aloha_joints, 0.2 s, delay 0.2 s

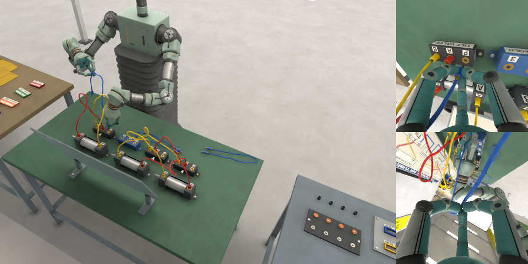R joints 36 26 -13 128 -131 93 53, 467 -53 330, 35 87 -34, -93 37 0, 4, tips 0 -11 132, 9 5 133, -6 6 132. L joints 48 19 -40 89 90 -117 22, 574 95 95, 18 -30 -94, -47 81 -34, 8, tips 0 7 145, 14 -7 146, -10 -6 146. Torso joints 437. Base. Camera 1392 1015 1234, -64 -28 -71, -45 89 6
[0.836, 0.338, -0.692, 1.549, 1.577, -2.040, 0.380, 0.05, 0.000, 0.007, 0.145, 0.014, -0.007, 0.146, -0.010, -0.006, 0.146, 0.623, 0.455, -0.226, 2.241, -2.293, 1.628, 0.920, 0.03, 0.000, -0.011, 0.132, 0.009, 0.005, 0.133, -0.006, 0.006, 0.132, 0.437, 0.000, 0.000, 0.000]

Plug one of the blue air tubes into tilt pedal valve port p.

[0.837, 0.337, -0.693, 1.548, 1.577, -2.040, 0.380, 0.18, 0.000, -0.014, 0.130, -0.022, 0.009, 0.118, 0.024, 0.009, 0.118, 0.625, 0.451, -0.230, 2.247, -2.300, 1.630, 0.928, 0.00, 0.000, -0.007, 0.130, 0.004, 0.002, 0.129, -0.004, 0.002, 0.129, 0.437, 0.000, 0.000, 0.000]
